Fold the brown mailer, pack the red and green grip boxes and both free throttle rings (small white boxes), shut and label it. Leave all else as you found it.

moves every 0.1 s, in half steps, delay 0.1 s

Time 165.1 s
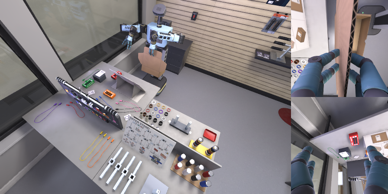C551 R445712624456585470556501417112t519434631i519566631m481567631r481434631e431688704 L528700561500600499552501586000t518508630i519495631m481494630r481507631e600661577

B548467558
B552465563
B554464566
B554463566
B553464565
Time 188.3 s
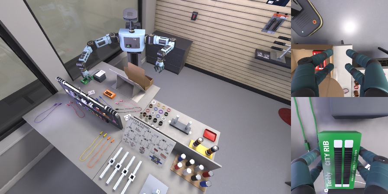C551 R332764528500600500584500446064t519460631i519540631m481540631r481460631e347699602 L548733532500600500580500441026t518521630i519479631m481479631r481521631e587682598

R609448562
R626474570500504498500
R634486573500504498500
R636490574500504498500
R635492576500504498500
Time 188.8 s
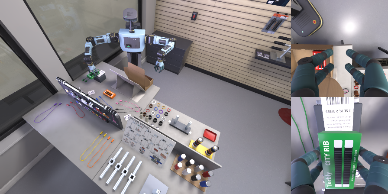C551 R354755539499600499583500444064t519461631i519540631m481540631r481460631e342693614 L548733532500600500580500441026t518521630i519479631m481479631r481521631e587682598

R635492576500504498500
R636492574503504497500
R636494572503504497500
R639494568502504498500
R640496561500504498500
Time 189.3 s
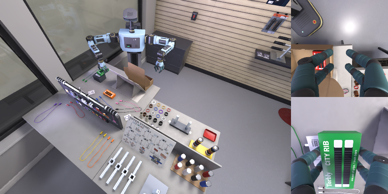C551 R381754553499600500581500441064t519461631i519540631m481540631r481460631e341692619 L548733532500600500580500441026t518521630i519479631m481479631r481521631e587682598

R644496555e519516439
R648496546
R649496540
R650498534
R649498532
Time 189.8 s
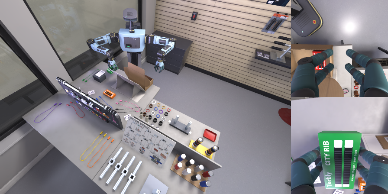C551 R409753563499600500580500440064t519461631i519540631m481540631r481460631e345696607 L548733532500600500580500441026t518521630i519479631m481479631r481521631e587682598

R649498530500500498500
R649498530
R650498526
R650498516e628524400
R645498492
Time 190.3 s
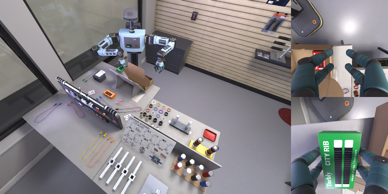C551 R439753567499600500580501440064t519461631i519540631m481540631r481460631e362704583 L548733532500600500580500441026t518521630i519479631m481479631r481521631e587682598

R638500466
R631500440
R626502425
R622500418
R618500415
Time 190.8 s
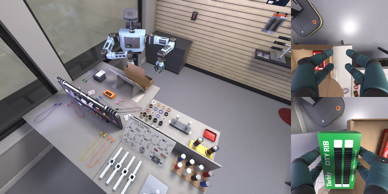C551 R466754558499600501580501440064t519461631i519540631m481540631r481460631e389706568 L549733532500600500580500441026t518521630i519479631m481479631r481521631e587682598

R606500422
R592500434
R561500456
hold
hold
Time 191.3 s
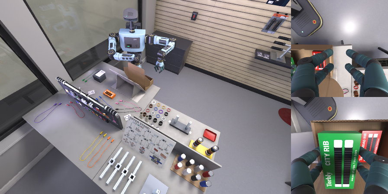C551 R485754544499600501580501440064t519461631i519540631m481540631r481460631e411704565 L549733532500600500580500441026t518521630i519479631m481479631r481521631e587682598

hold
hold
hold
hold
hold
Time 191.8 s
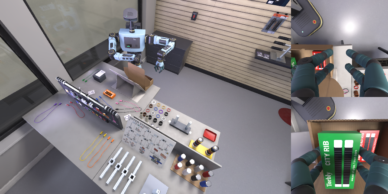C551 R486754544500600500580500440064t519460631i519540631m481540631r481460631e413704565 L548733532500600500580500441026t518521630i519479631m481479631r481521631e587682598

R496496501
hold
hold
hold
R496528499
R495560497
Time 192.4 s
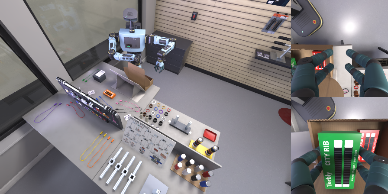C551 R486754543500600500580500440064t519460631i519540631m481540631r481460631e412704565 L549733532500600500580500441026t518521630i519479631m481479631r481521631e587682598

R493592496e504534509
R493608494e503540513
R493604496e505538513
R494590499e507536514
R496570499e508528512
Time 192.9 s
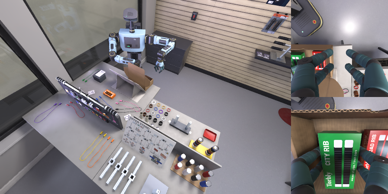C551 R485773542500600500580500440064t519461631i519540631m481540631r481460631e413711567 L548733532500600500580500441026t518521630i519479631m481479631r481521631e587682598

R498552502e508522510
R498532502e507514506
Re505506503
hold
hold
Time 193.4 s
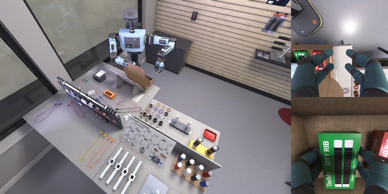C551 R485782542500600500580500440064t519460631i519540631m481540631r481460631e414715569 L549733532500600500580500441026t518521630i519479631m481479631r481521631e587682598

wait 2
R500500502t500506500i500492500m500491500r500508500
R500500502500502500500t500499500i500499500m500499500r500499500
Rt500498500i500502500m500502500r500498500
R497494503t500496500i500504500m500504500r500496500
R497474503t500491500i500509500m500509500r500492500
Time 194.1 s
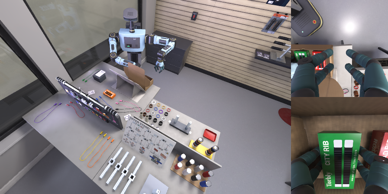C551 R485782542500600500580500440067t519458631i519542631m481541631r481458631e414715569 L549733532500600500580500441026t518521630i519479631m481479631r481521631e587682598

R498448502t500491500i500509500m500509500r500492500
R498414502t500495500i500505500m500506500r500495500
R495386503m500502500
R483372515e474446480
R463376529
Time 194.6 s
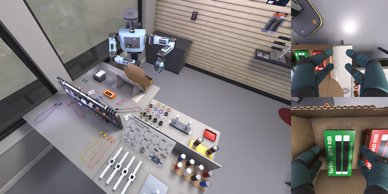C551 R485771542500600500579500439084t519450631i519550632m481550632r481451632e412711567 L549733532500600500580500441026t518521630i519479631m481479631r481521631e587682598

R430408551
R403446571
R384476584
R376492592
R371498589
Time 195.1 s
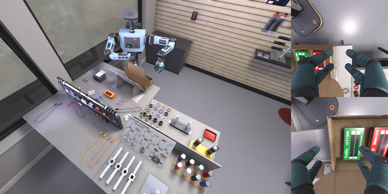C551 R472754552501600499580499439084t519450631i519550632m481550632r481451632e396705566 L548733532500600500580500441026t518521630i519479631m481479631r481521631e587682598

R368500582502502500500
R359500558502508500500
R352500532503512503500e366482580
R348500504503516503500e372472591
R347500488503520503500
